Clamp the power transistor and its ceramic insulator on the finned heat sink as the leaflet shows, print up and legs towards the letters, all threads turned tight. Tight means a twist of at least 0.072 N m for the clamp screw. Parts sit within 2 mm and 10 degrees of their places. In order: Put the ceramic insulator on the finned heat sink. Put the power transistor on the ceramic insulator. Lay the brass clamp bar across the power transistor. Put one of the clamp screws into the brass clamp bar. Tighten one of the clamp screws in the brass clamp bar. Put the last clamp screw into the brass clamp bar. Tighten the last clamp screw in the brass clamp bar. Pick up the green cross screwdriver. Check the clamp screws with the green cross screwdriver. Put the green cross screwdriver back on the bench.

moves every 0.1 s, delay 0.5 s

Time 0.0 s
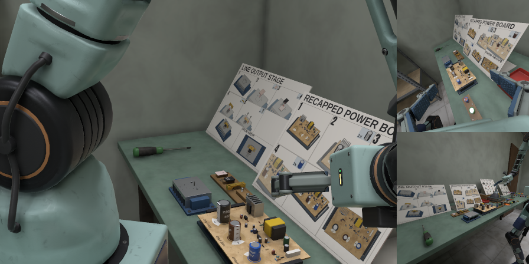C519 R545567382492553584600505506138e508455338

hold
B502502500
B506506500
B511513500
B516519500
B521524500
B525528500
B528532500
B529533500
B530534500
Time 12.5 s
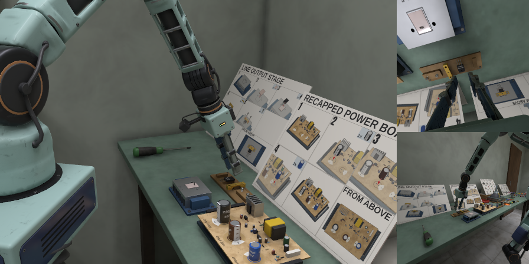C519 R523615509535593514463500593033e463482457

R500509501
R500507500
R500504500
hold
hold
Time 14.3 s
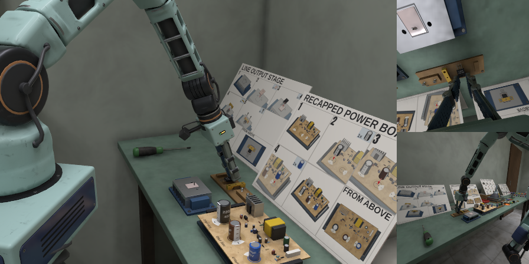C519 R523621509535593514463500593019e463486459

R484471487
R474480480500499500500
R467493474
R465499471
R465500472
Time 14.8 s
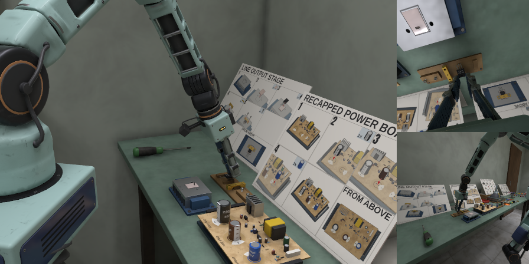C519 R523617508535593514462500593019e463483458

R470502477
R477504482
R485506488
R491507493499500500500
R496505496
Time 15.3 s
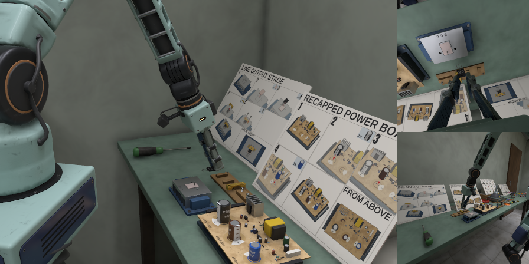C519 R508608497535592515461499592019e450470452

hold
hold
hold
hold
hold
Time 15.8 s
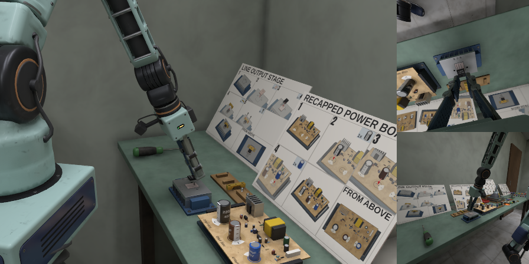C519 R497610488535592515462500592019e439469453

R500500501
hold
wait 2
R499501500
R499503500
R500504500
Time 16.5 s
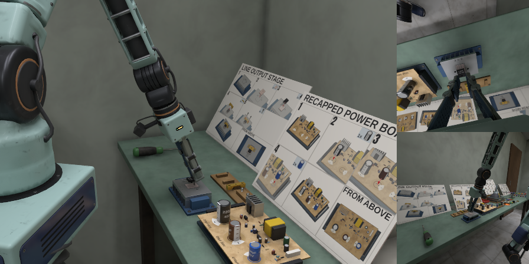C519 R497611488535592514462500592019e439469454

R500504500
R500504500
R500504500
R500505500
R500505500
R500504500
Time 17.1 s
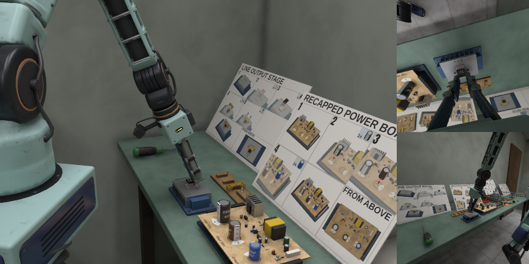C519 R497612488535592514462501592019e439470454

R500502500
hold
hold
R500502500500500500510
hold
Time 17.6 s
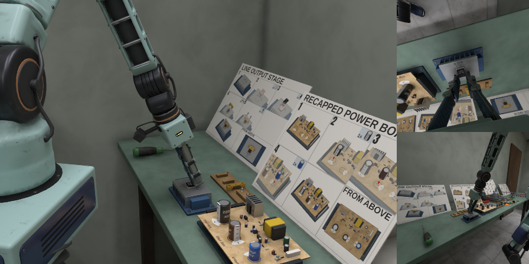C519 R497615488535592514462501592019e439472456

R500501500
hold
R502495501
R505487502
R515485506
R528491511
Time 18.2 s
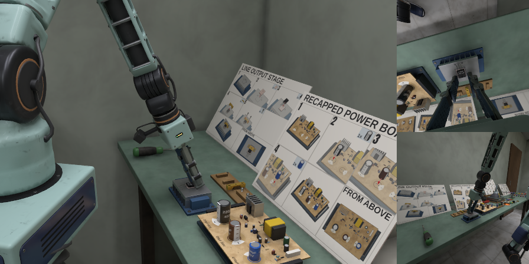C519 R497615488535593514462501592029e439472457

R539497515500501501500
R544500516
R540504514500500501500
R530508511500500501500
R520511508
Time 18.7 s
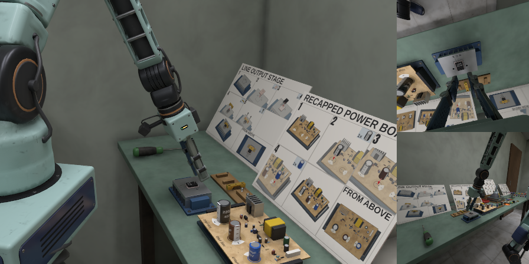C519 R501610490535592514462500592029e441469454

R510512504
R503509502
hold
hold
R500500500
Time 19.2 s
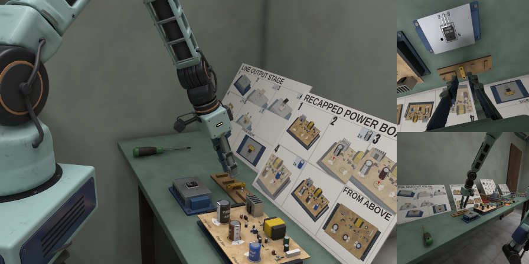C519 R521613497534593513462500593029e461475452

hold
R500503500500500500493
R500508500
R500511500
R500511500
R500508499
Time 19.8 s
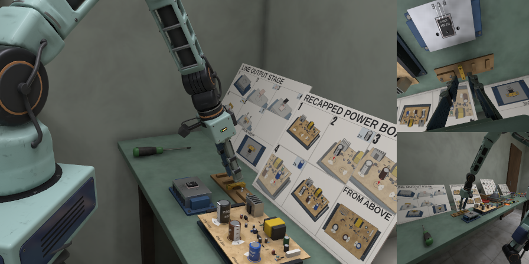C519 R523616498534593514462500593029e463478453

R500505500
R500503500
hold
hold
hold
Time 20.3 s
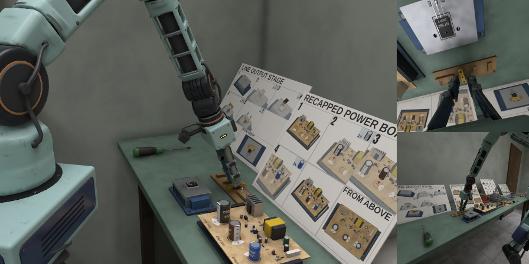C519 R523620498534593513462500593022e464481456

R500500500500500500478
hold
hold
hold
hold
hold
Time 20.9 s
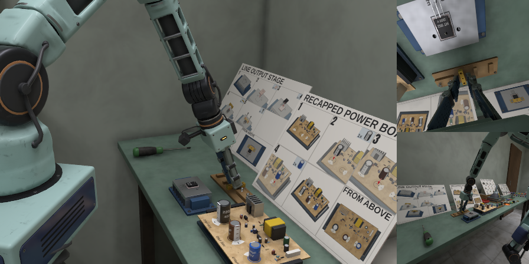C519 R523621498534593514462500593022e464482456

hold
hold
R500491499500495500500
R500482499500489500500
R499479498500482501500
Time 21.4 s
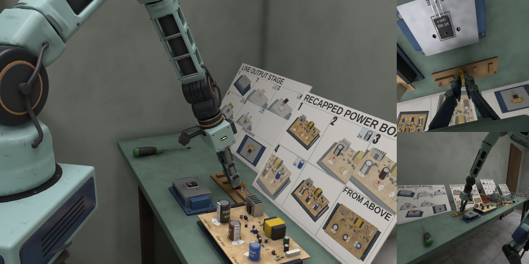C519 R523621498534593514462500593011e464482456

R497480497500477501500
R493482495500474500500
R489485494500474500500
R486490493500474500500
R484494491500474501500
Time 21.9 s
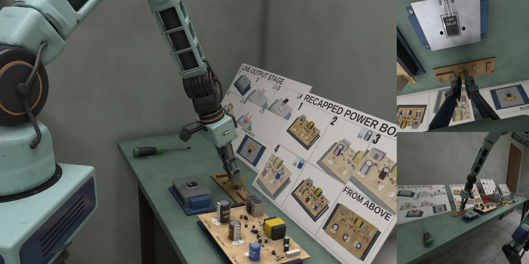C519 R523616498532593517452500588011e465479453

R482498491500474501500
R482500491500474501500e533506459
R481501491500473501500
R483500492500474501500
R483501492500474501500
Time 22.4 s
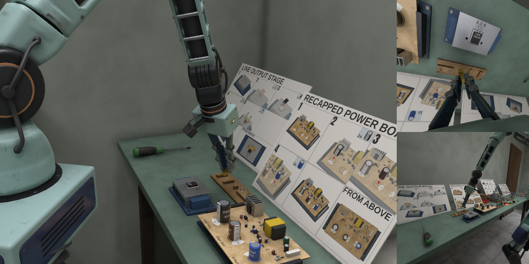C519 R517608494521593530416501555011e477470434

R482501492500474500500
R482502492500474500500
R482503492500475501500
R486505494500480501500
R491507496500487500500
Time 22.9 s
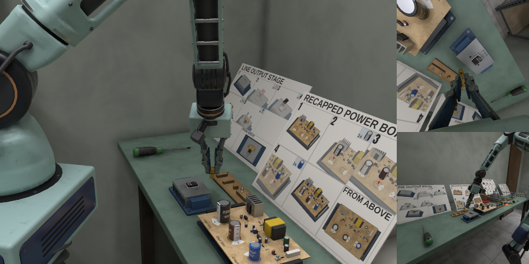C519 R507608490503593535400501508011e493473413

R494506498500493500500
hold
hold
hold
R500501501500500500500
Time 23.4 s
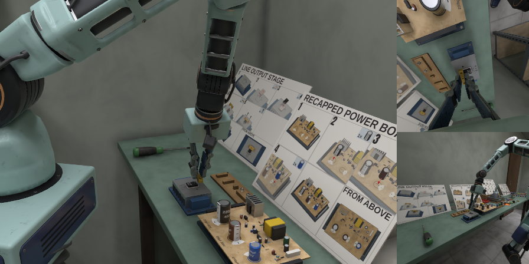C519 R499609486488593534406500465011e504484398

R499503501
R499505501500499500500
R499505501
R499505500
R499505500
R500504500
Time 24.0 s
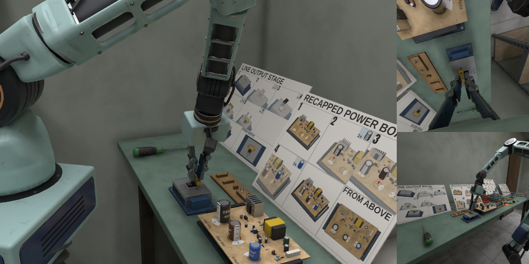C519 R498611486487593533408500461011e506486398

R500503500
R500502500
hold
hold
R500501500499500500510
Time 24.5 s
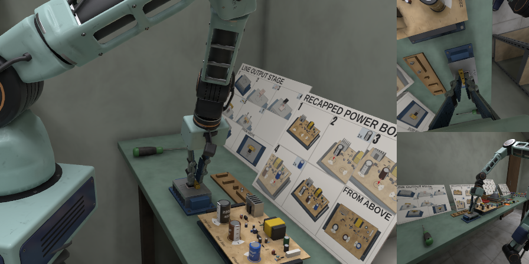C519 R497614486486593533408500461011e506487399

R500501500499500500508
hold
hold
R501496500501493497500
R504486501501480492500e502502488
R516483502499467487500e506509489
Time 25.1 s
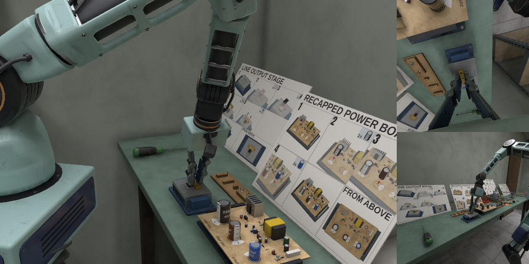C519 R497614486486593533408500461014e507488400

R535488505495457484500
R549496508491453483500
R554501509489452484500
R549506508489451487500
R538513506490450490500e506531527
